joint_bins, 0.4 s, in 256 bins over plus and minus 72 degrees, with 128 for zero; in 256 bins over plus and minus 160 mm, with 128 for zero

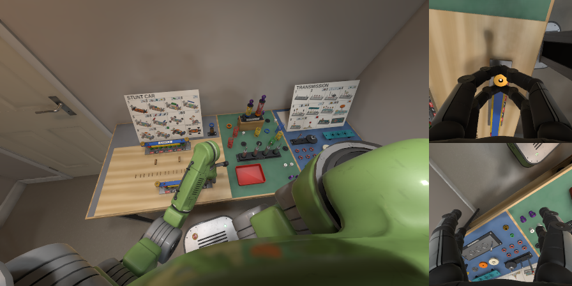R joints 85 -26 79 65 107 163 -25, 112 -566 178, 0 0 -100, 68 73 0, 126, tips 18 -74 147, 18 74 147, -18 74 147, -18 -74 147. L joints -45 -10 38 88 112 157 151, 345 -68 97, 0 0 -100, -99 11 0, 0, tips 19 5 146, 18 -5 146, -18 -5 146, -18 5 146. Torso joints 778. Base. Camera 99 -23 792, 52 -16 -84, -29 -96 0

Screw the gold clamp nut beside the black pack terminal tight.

128 128 128 128 128 128 128 255 128 128 128 128 128 128 128 128 128 128 128 128 128 120 143 117 136 119 56 0 128 124 125 128 132 124 128 133 123 128 124 123 128 128 128 128
